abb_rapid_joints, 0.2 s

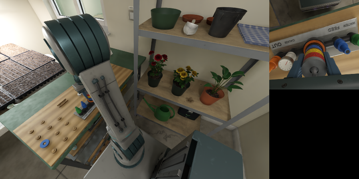R joints 9 11 -5 120 1 49 -10, 448 -99 939, 0 0 -100, 8 100 0, 41. Torso joints 449. Base. Camera -33 85 1459, 37 -55 -75, -83 -56 0
MoveAbsJ [9.4,11.5,-5.3,119.9,1.0,48.8,-10.4], vmax, fine, tool0;
g_MoveTo 41.0;
Set_torso [449.4];
Set_base [0.0,0.0,0.0];

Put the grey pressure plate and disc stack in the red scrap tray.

MoveAbsJ [9.3,9.6,-5.3,118.4,0.7,52.0,-10.2], vmax, fine, tool0;
g_MoveTo 0.6;
